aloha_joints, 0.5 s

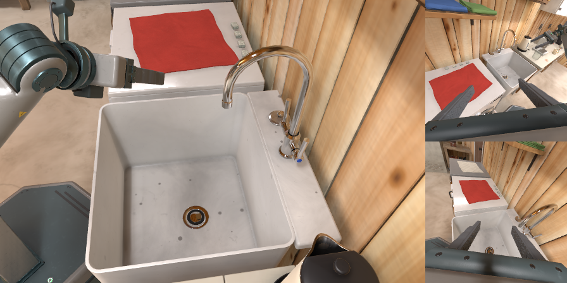R joints -43 22 84 139 95 -85 143, 239 -528 647, 76 16 -63, 30 -94 13, 89. L joints 58 43 -43 112 -76 75 -9, 555 82 736, -1 -80 -60, -93 -21 31, 128. Torso joints 922. Camera -120 -967 1071, 55 38 -75, 59 -81 2
[1.014, 0.747, -0.745, 1.949, -1.324, 1.306, -0.161, 1.00, -0.754, 0.385, 1.459, 2.431, 1.655, -1.485, 2.504, 0.70, 0.922]

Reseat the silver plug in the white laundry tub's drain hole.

[1.013, 0.746, -0.745, 1.948, -1.324, 1.305, -0.162, 1.00, -0.594, 0.154, 1.159, 2.350, 1.248, -1.367, 2.357, 0.55, 0.922]
